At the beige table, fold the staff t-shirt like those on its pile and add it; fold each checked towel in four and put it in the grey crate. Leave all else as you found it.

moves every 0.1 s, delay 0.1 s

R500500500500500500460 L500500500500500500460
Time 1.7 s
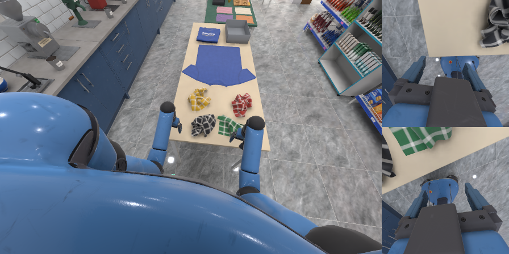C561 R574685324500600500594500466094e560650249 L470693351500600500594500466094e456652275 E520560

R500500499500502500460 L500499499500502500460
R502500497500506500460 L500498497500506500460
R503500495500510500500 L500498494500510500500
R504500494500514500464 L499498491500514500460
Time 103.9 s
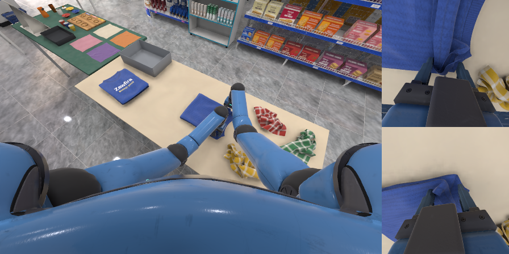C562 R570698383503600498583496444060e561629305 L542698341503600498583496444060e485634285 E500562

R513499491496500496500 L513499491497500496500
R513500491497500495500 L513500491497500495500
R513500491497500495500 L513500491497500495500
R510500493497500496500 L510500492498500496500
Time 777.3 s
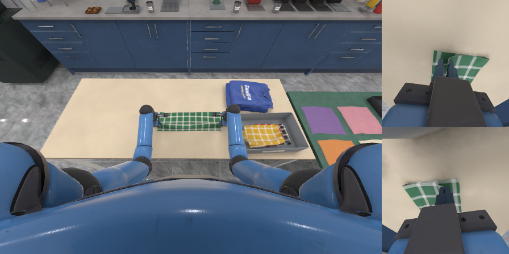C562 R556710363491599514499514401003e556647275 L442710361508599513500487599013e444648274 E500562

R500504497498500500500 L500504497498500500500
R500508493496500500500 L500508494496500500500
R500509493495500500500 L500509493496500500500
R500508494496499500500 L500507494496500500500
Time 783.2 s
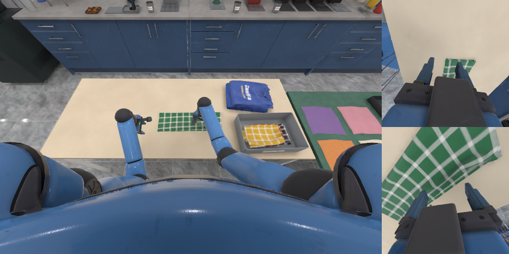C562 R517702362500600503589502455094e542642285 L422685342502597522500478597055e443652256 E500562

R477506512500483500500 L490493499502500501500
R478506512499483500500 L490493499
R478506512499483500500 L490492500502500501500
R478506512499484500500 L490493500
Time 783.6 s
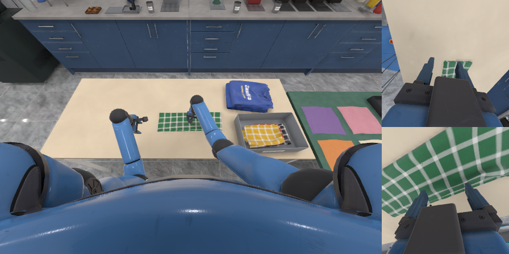C562 R507705368500600501598501480094e536637293 L418682342501597525501475597055e442652256 E500562

R482504509500487500500 L492495499501500500500
R488503506500491500500 L494496499501500500500
R494501503500495500500 L497497499
hold
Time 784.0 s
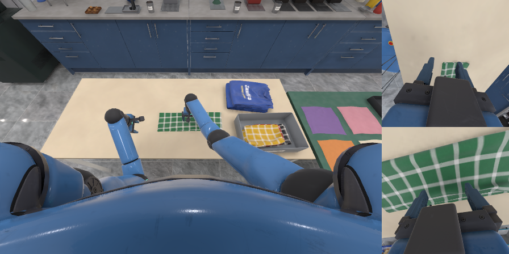C562 R500707372500600500600500500094e530629300 L414679341501596527501473596055e442652256 E500562

hold
hold
R500507500
R499513501
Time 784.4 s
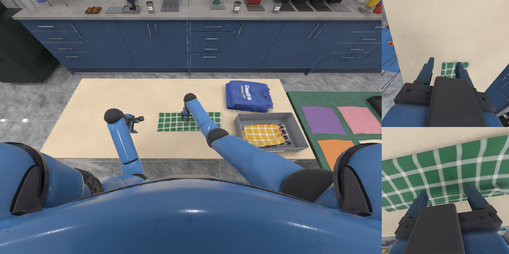C562 R499707372500600500600500502094e530629301 L414679342500596527501473596055e441652257 E500562

R499514501
R499514501
R499510501
R500506500
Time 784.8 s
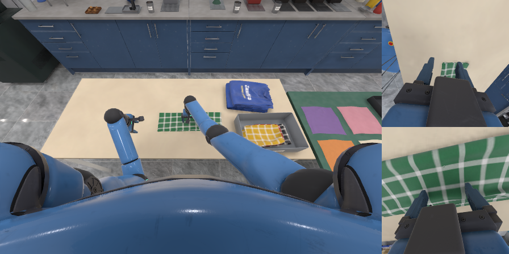C562 R499713373500600500600500502094e528625304 L414679342500596527501473596055e442652257 E500562

R500504500
R500504500
R500504500
R500504500
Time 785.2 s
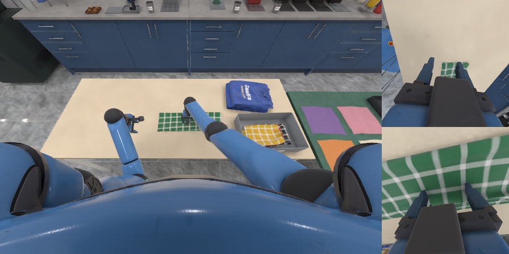C562 R498716373500600500600500502094e527623307 L414679342500596527501473596055e442652257 E500562

hold
hold
hold
hold
R501502499499500500497
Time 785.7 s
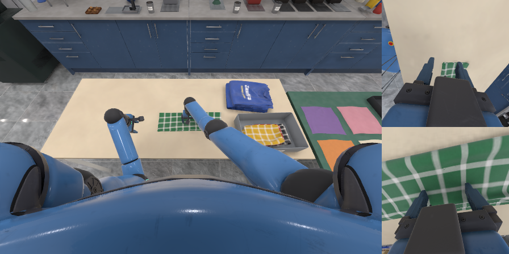C562 R498716373500600501600500502094e527621308 L414679342500596527501473596055e442652257 E500562

hold
hold
hold
R501502499500500500497
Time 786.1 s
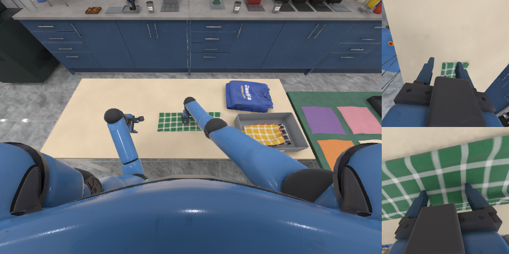C562 R498716373500600500600500502091e527620309 L414679342500596527501473596055e442652257 E500562

hold
R500502499500500500497
hold
R500502499500500500497
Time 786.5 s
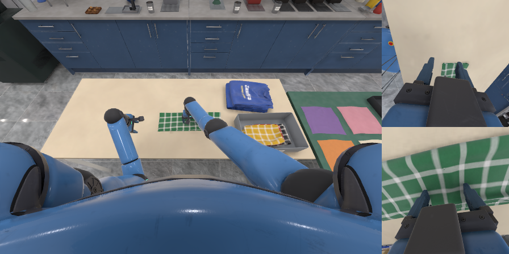C562 R498716373500600500600500502086e527621308 L414679342500596527501473596055e442652257 E500562

hold
R501502498500500500497
hold
R501503499499500500497
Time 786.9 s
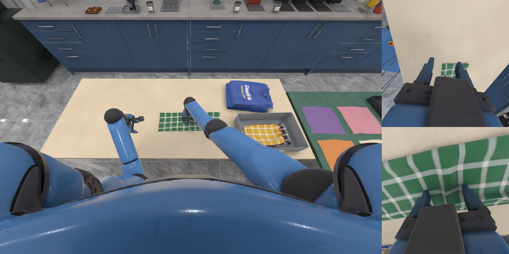C562 R498716373500600501600500502081e527621308 L414679342500596527501473596055e442652257 E500562

hold
R501502498500500500497
hold
R500502499500500500497
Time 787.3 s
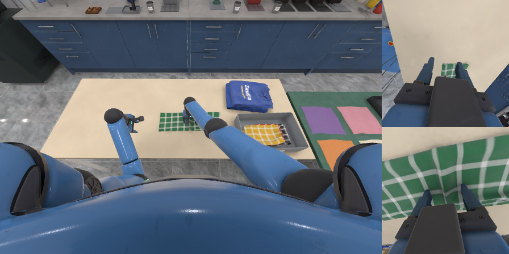C562 R498716373500600500600500502075e527621308 L414679342500596527501473596055e442652257 E500562

hold
R501502498500501500497
hold
R501503499499500500497
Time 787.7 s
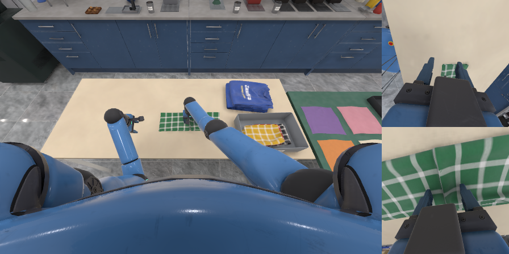C562 R498716373500600501600500501070e527622307 L414679342500596527501473596055e442652257 E500562

hold
R501502499500500500497
hold
R500502498500500500497
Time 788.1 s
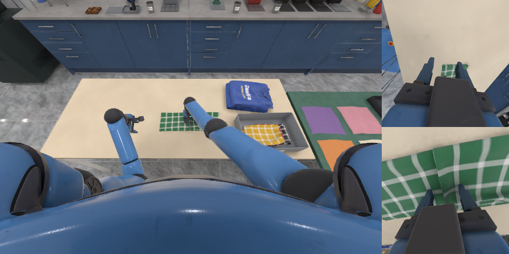C562 R498716374500600500600500501064e527621308 L414679342500596527501473596055e442652257 E500562

hold
R501503498499500500497
hold
R501502499500500500497
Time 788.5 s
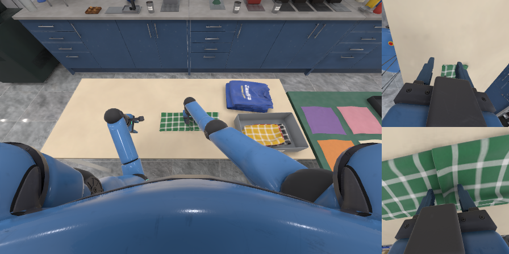C562 R498716373500600500600500501059e527621308 L414679342500596527501473596055e441652257 E500562

hold
R501503499500500500497
hold
R501502498499500500497
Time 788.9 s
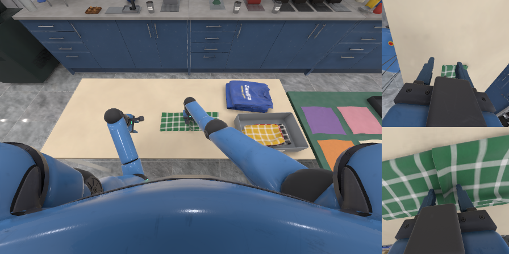C562 R498716373500600501600500501053e527621308 L414679342500596527501473596055e442652257 E500562

hold
R500503499500500500497
hold
R501502498500500500497
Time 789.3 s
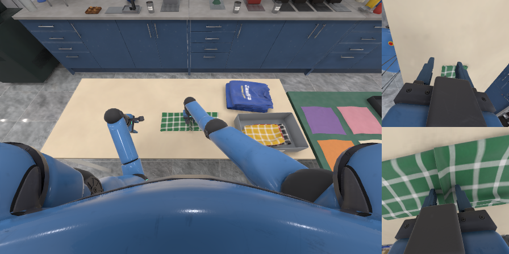C562 R498716373500600500600500501048e527621308 L414679342500596527501473596055e442652257 E500562

hold
R501503499499500500497
hold
R501502499500500500497
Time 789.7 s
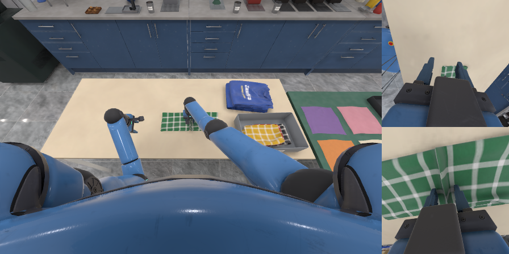C562 R498716373500600500600500502042e527621308 L414679342500596527501473596055e442652257 E500562

hold
R501503499500500500497
hold
R500502498500500499497
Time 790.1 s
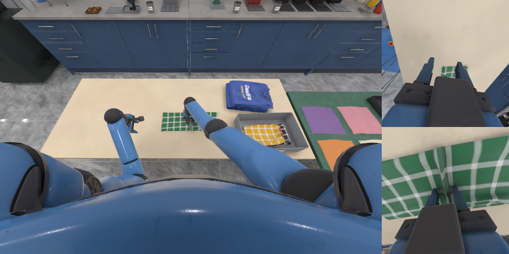C562 R498716374500600500600500502037e527621308 L414679342500596527501473596055e442652257 E500562

hold
R501503499499500500497
hold
R501502498500500500497
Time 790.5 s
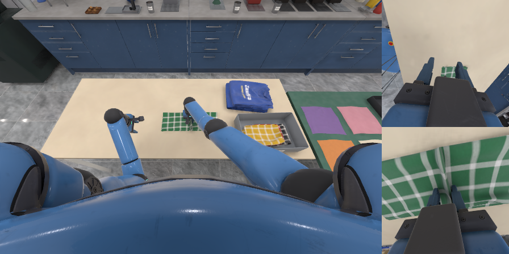C562 R498716373500600500600500502032e526620309 L414679342500596527501473596055e442652257 E500562

hold
R501503499500500500497
hold
R501502498500500500497
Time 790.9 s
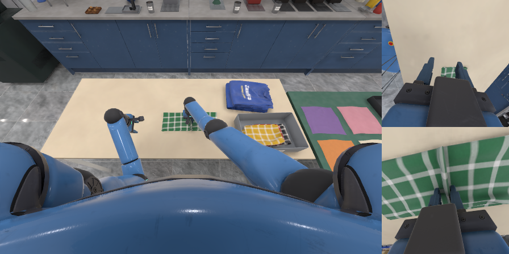C562 R498716373500600500600500502026e527621308 L414679342500596527501473596055e441652257 E500562

hold
R501503499499500500497
hold
R501502498500500500497
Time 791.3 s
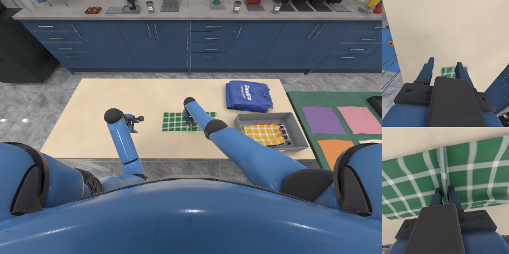C562 R498716373500600500600500502021e527621308 L414679342500596527501473596055e442652257 E500562

hold
R501503499500500499497
hold
R501502498499500500497
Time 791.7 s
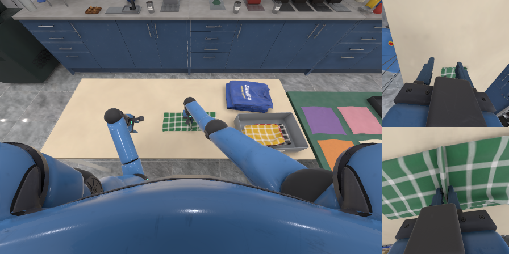C562 R498716373500600500600500502017e527621308 L414679342500596527501473596055e441652257 E500562

hold
R501503499500500500497
hold
R501502498500500500497
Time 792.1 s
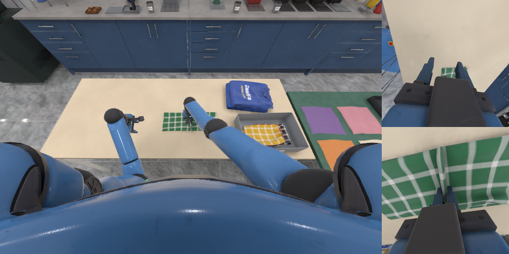C562 R498716373500600500600500502013e527621308 L414679342500596527501473596055e442652257 E500562

hold
R501503499500500500497
hold
hold
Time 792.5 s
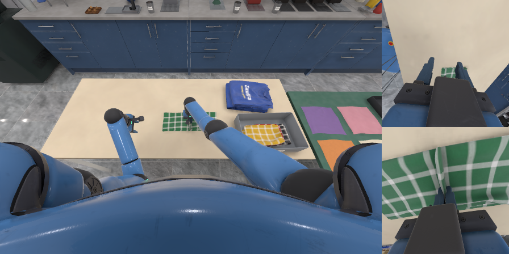C562 R498716373500600501600500502008e527622307 L414679342500596527501473596055e442652257 E500562

hold
hold
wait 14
R500496499
R500487499
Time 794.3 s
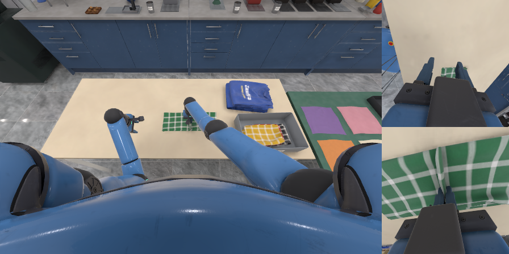C562 R498716373500600501600500502008e527622308 L414679342500596527501473596055e442652257 E500562

R500477499
R501470497
R501467496
R500467495
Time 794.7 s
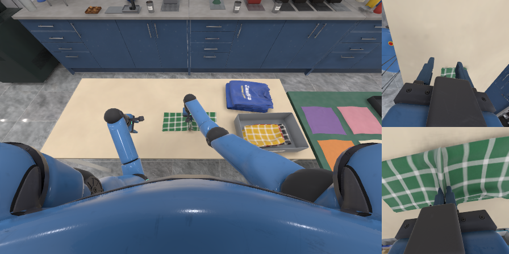C563 R498707372500600501600500502008e530629301 L414679341500596527501473596055e442652256 E500562

R499467494500500501500
R499468493501500503500
R499469491501500504500
R499468490502499504500
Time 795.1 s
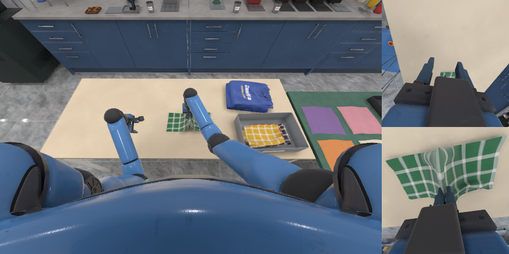C562 R498692370497600502600503502008e532634296 L414679342500596527501473596055e442652257 E500562

R499468490502499505500
R499469489502499505500
R499470487503500507500
R499471485504500510500
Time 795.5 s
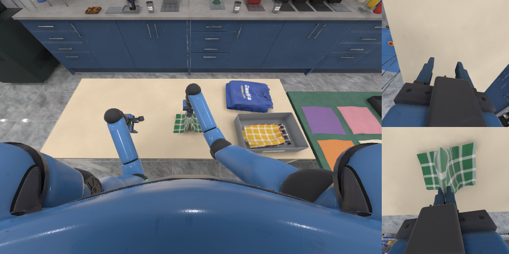C562 R498678366490599505599510503008e534638291 L414679342500596527501473596055e441652257 E500562

R499471484504500511500
R499471484504500511500
R500473483504500512500
R500474482504499512500
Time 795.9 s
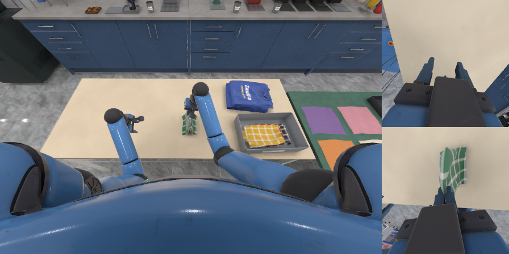C562 R497665359474596512597525504008e539642284 L414679342500596527501473596055e442652257 E500562

R501480484503499511500
R501486488502500509500
R500493494
R500498499
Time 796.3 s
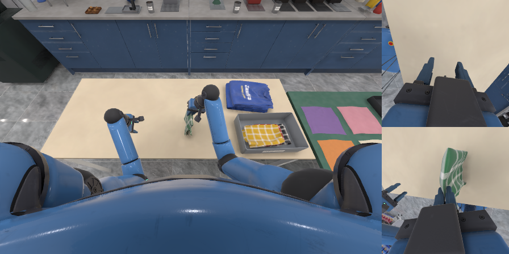C562 R498656352459590517591541507008e543646278 L414679342500596527501473596055e441652257 E500562

hold
R500500500
hold
hold
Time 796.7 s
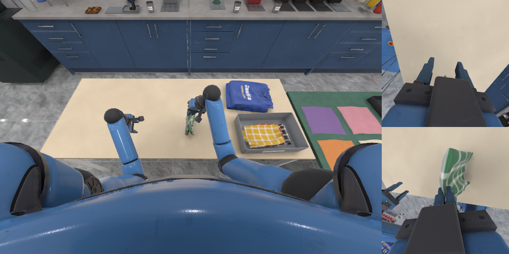C562 R498656351458589517591541507008e543646277 L414679342500596527501473596055e442652257 E500562

hold
hold
hold
hold
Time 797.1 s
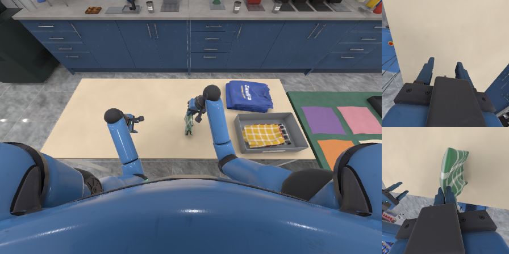C562 R498656351458589517591541507008e543646278 L414679342500596527501473596055e441652257 E500562

hold
hold
hold
hold
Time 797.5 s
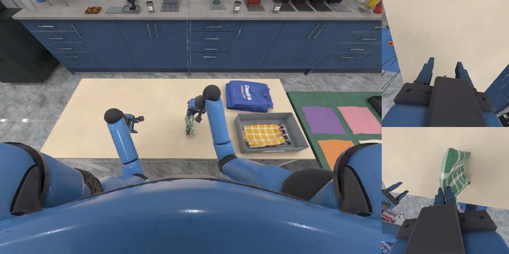C562 R498656351458589517591541507008e543646277 L414679342500596527501473596055e442652257 E500562

hold
hold
hold
hold
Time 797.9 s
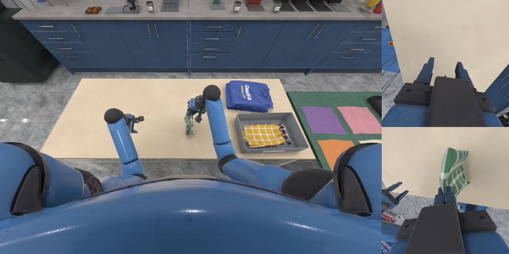C562 R498656351458589517591541507008e543646277 L414679342500596527501473596055e442652257 E500562

hold
hold
hold
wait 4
R507502498
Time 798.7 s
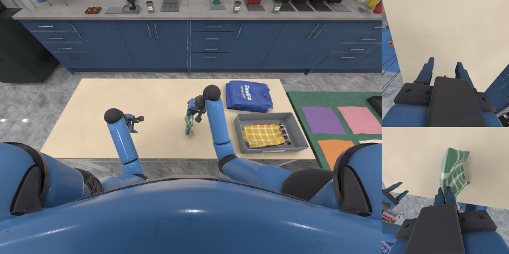C562 R498656351458589517591541507008e543646277 L414679342500596527501473596055e442652257 E500562

R516506497501500500500
R525510495
R531512493501500500500
R534514493501501498500
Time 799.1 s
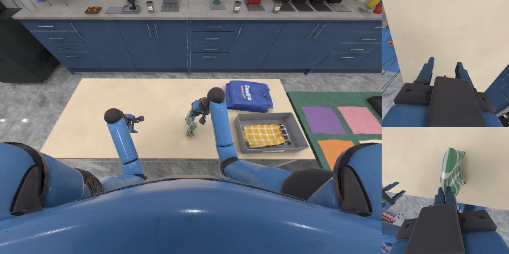C562 R504658350458589518591541507008e547647274 L414679342500596527501473596055e442652257 E500562

R535515494501501495500
R535515494500501493500
R535515494499501492500
R536514495500500491500
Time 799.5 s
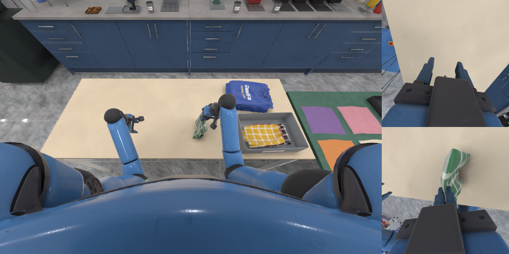C562 R520665347464591519593535506008e551650267 L414679342500596527501473596055e441652257 E500562

R537511496500500491500
R538510496500501491500
R538510496500501490500
R538508496500501490500
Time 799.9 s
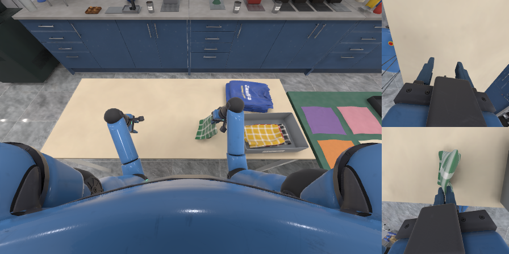C562 R536670345476595519597523506008e553651263 L414679342500596527501473596055e442652257 E500562

R538506497500501490500
R539505497500501490500
R539503497500501490500
R539502498499501491500
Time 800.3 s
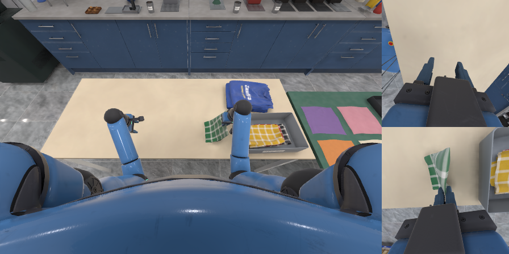C562 R554674344491598519600508504008e555651261 L414679342500596527501473596055e442652257 E500562

R539502499499501491500
R539500500499501492500
R538499500498501493500
R538498500497501493500
